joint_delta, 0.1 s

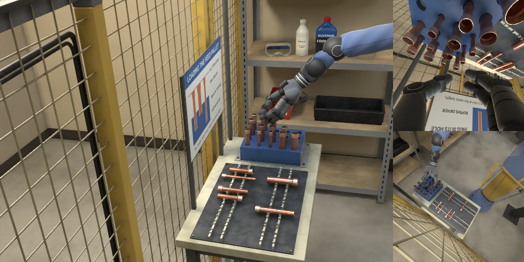R joints 77 73 -91 102 -31 -1 -17, 858 -442 197, 59 41 -69, -64 76 -9, 25, tips 0 -25 177, 15 23 178, -15 23 178. Torso joints 834. Base. Camera 139 1022 976, 52 -72 -46, -83 -55 -7

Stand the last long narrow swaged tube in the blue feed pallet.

R544454477517408426284500i500501500m500500500 B500500500
